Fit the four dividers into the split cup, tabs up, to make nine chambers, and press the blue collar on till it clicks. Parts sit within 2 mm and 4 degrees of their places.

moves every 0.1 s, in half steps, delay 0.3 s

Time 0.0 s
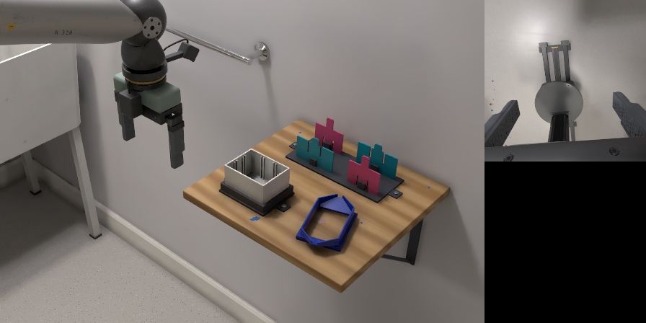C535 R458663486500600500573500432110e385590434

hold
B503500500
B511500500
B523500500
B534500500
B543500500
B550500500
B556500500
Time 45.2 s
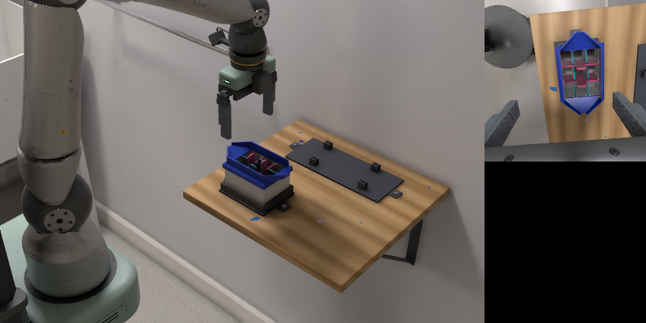C535 R498680533500600500568500573110e430588484

hold
hold
hold
hold
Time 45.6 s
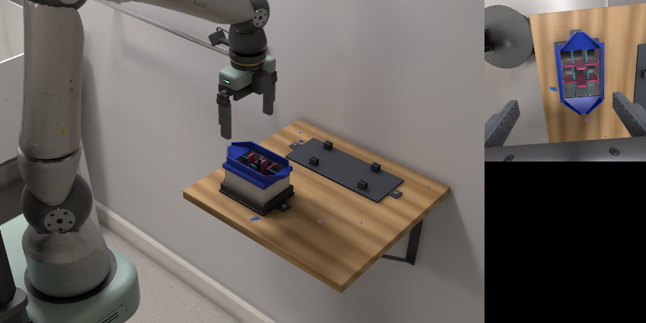C535 R498680533500600500568500573110e430588484

done
